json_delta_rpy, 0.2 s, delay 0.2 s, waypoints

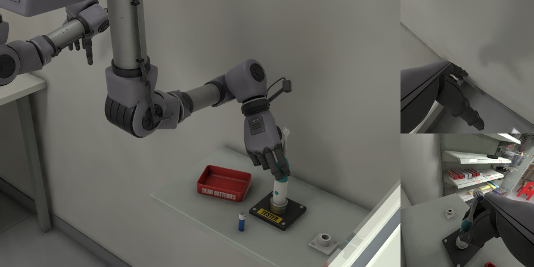R 337 -380 128, 23 -35 -91, -83 -56 0, 21, tips 15 28 124, 22 63 124, 5 66 125, -11 40 64, -27 38 57. L 376 346 196, 4 1 -100, -45 -89 -3, 96, tips 15 12 123, 26 -105 124, 5 -106 125, -16 -106 122, -40 -102 103. Base. Camera -555 -872 818, 66 55 -52, 64 -77 1

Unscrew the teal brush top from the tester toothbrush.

{"right": {"position": {"x": -1.7, "y": 0.7, "z": 0.2}, "rotation": {"roll": 0.3, "pitch": 0.1, "yaw": 49.1}, "grip": 0.06, "thumb": {"thumb_x": 4.1, "thumb_y": 38.9, "thumb_z": -17.8}, "index": {"index_x": -1.0, "index_y": -17.4, "index_z": -6.5}, "middle": {"middle_x": 0.0, "middle_y": -21.1, "middle_z": -9.5}, "ring": {"ring_x": 0.0, "ring_y": 0.0, "ring_z": -4.2}, "little": {"little_x": 0.0, "little_y": -0.1, "little_z": -3.1}}, "left": {"position": {"x": -0.4, "y": 0.1, "z": 0.0}}, "base": {"forward": -0.1, "left": -0.2, "turn_left": 0.0}}
